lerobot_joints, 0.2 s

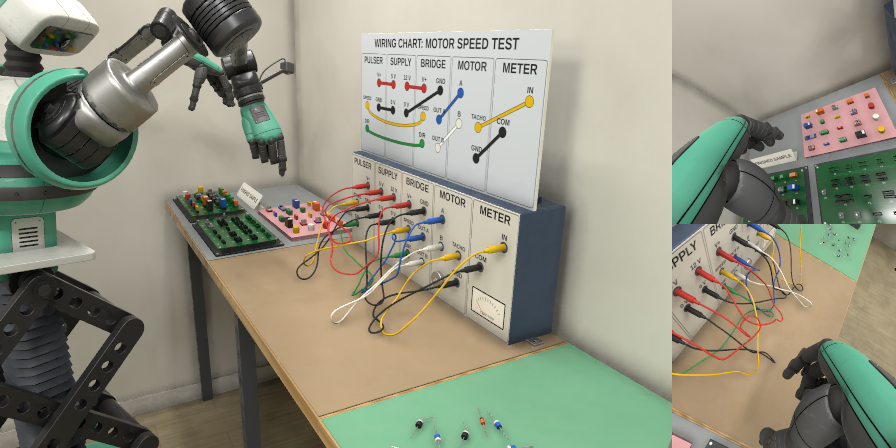R joints 144 35 -130 109 108 -87 172, 475 -181 249, 32 23 -92, -30 -89 -33, 40, tips 15 9 124, 15 84 125, 6 44 74, -10 40 66, -21 39 59. L joints 97 40 -61 108 65 -101 58, 512 113 353, 0 0 -100, -100 0 0, 96, tips 15 12 123, 21 -106 124, 4 -106 125, -13 -107 122, -28 -104 102. Torso joints 254. Base. Camera -320 -1164 510, 67 67 -31, 70 -71 -1
{"right_j1.pos": 143.7, "right_j2.pos": 35.3, "right_j3.pos": -130.4, "right_j4.pos": 109.1, "right_j5.pos": 108.4, "right_j6.pos": -87.0, "right_j7.pos": 172.4, "right_grip.pos": 42, "right_thumb_x.pos": 14.9, "right_thumb_y.pos": 9.0, "right_thumb_z.pos": 123.9, "right_index_x.pos": 15.1, "right_index_y.pos": 84.2, "right_index_z.pos": 125.2, "right_middle_x.pos": 6.0, "right_middle_y.pos": 43.7, "right_middle_z.pos": 74.2, "right_ring_x.pos": -9.9, "right_ring_y.pos": 40.0, "right_ring_z.pos": 66.0, "right_little_x.pos": -21.1, "right_little_y.pos": 38.9, "right_little_z.pos": 59.5, "left_j1.pos": 96.9, "left_j2.pos": 40.0, "left_j3.pos": -60.6, "left_j4.pos": 107.7, "left_j5.pos": 64.8, "left_j6.pos": -101.1, "left_j7.pos": 58.1, "left_grip.pos": 100, "left_thumb_x.pos": 15.1, "left_thumb_y.pos": 12.0, "left_thumb_z.pos": 123.1, "left_index_x.pos": 21.1, "left_index_y.pos": -105.7, "left_index_z.pos": 124.2, "left_middle_x.pos": 4.0, "left_middle_y.pos": -106.2, "left_middle_z.pos": 125.3, "left_ring_x.pos": -12.5, "left_ring_y.pos": -106.9, "left_ring_z.pos": 121.6, "left_little_x.pos": -28.1, "left_little_y.pos": -104.4, "left_little_z.pos": 102.2, "t1.pos": 254.3, "forward.pos": 0.0, "left.pos": 0.0, "turn_left.pos": 0.0}

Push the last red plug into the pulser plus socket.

{"right_j1.pos": 146.3, "right_j2.pos": 33.9, "right_j3.pos": -133.2, "right_j4.pos": 109.7, "right_j5.pos": 110.8, "right_j6.pos": -85.2, "right_j7.pos": 172.0, "right_grip.pos": 41, "right_thumb_x.pos": 14.8, "right_thumb_y.pos": 9.1, "right_thumb_z.pos": 124.0, "right_index_x.pos": 15.2, "right_index_y.pos": 83.9, "right_index_z.pos": 125.2, "right_middle_x.pos": 5.7, "right_middle_y.pos": 43.9, "right_middle_z.pos": 74.6, "right_ring_x.pos": -10.0, "right_ring_y.pos": 40.1, "right_ring_z.pos": 65.4, "right_little_x.pos": -20.9, "right_little_y.pos": 38.8, "right_little_z.pos": 59.5, "left_j1.pos": 96.9, "left_j2.pos": 39.8, "left_j3.pos": -60.7, "left_j4.pos": 107.6, "left_j5.pos": 64.7, "left_j6.pos": -101.1, "left_j7.pos": 58.1, "left_grip.pos": 100, "left_thumb_x.pos": 15.1, "left_thumb_y.pos": 12.0, "left_thumb_z.pos": 123.1, "left_index_x.pos": 21.1, "left_index_y.pos": -105.7, "left_index_z.pos": 124.2, "left_middle_x.pos": 4.0, "left_middle_y.pos": -106.2, "left_middle_z.pos": 125.3, "left_ring_x.pos": -12.5, "left_ring_y.pos": -106.9, "left_ring_z.pos": 121.6, "left_little_x.pos": -28.1, "left_little_y.pos": -104.4, "left_little_z.pos": 102.2, "t1.pos": 254.6, "forward.pos": 0.0, "left.pos": 0.0, "turn_left.pos": 0.0}
